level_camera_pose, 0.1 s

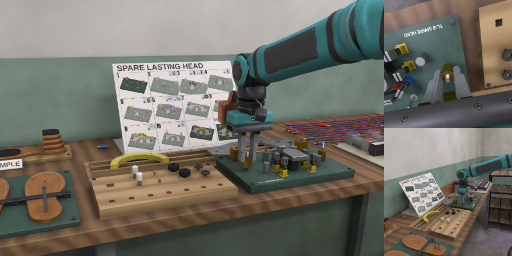R 150 340 918, 0 100 0, -93 -1 -36, 21. Base. Camera 379, 0 28 96, 100 -2 0
R537585480500600500407499464021 B500500500

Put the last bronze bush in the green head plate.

R538586480499600500407499464000
